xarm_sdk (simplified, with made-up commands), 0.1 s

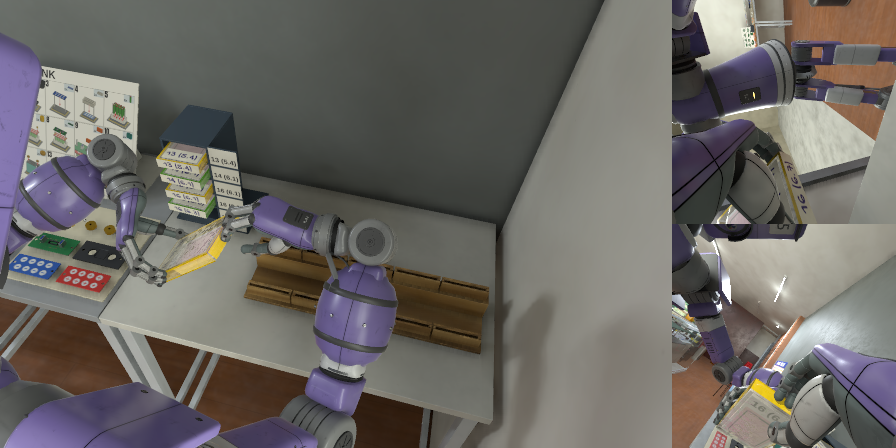R 426 -61 286, -10 73 -68, -10 67 74, 23, tips 15 28 124, 24 66 125, 6 66 125, -10 40 66. L 405 78 188, 9 -86 -51, 99 12 -2, 90, tips 14 10 123, 21 -95 125, 4 -95 126, -13 -96 122. Base. Camera 24 -382 857, 64 25 -72, 40 -91 5
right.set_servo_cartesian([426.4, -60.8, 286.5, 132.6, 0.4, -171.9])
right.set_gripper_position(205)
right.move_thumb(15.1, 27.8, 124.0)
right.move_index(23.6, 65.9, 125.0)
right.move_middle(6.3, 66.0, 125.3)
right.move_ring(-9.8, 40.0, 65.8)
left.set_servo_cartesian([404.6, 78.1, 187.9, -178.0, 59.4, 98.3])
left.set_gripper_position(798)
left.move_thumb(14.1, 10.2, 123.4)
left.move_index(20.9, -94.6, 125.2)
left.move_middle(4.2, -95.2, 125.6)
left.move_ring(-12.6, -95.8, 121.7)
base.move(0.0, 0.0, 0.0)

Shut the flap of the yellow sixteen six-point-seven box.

right.set_servo_cartesian([425.7, -57.2, 282.0, 132.7, 0.4, -171.9])
right.set_gripper_position(203)
right.move_thumb(15.1, 27.5, 124.0)
right.move_index(23.6, 65.2, 125.0)
right.move_middle(6.3, 66.6, 125.4)
right.move_ring(-9.8, 40.1, 65.7)
left.set_servo_cartesian([404.6, 78.2, 188.2, -178.0, 59.5, 98.3])
left.set_gripper_position(665)
left.move_thumb(14.0, -28.8, 126.5)
left.move_index(20.3, -65.7, 124.2)
left.move_middle(4.5, -80.2, 124.5)
left.move_ring(-12.4, -90.5, 122.0)
base.move(0.2, -0.1, 0.0)
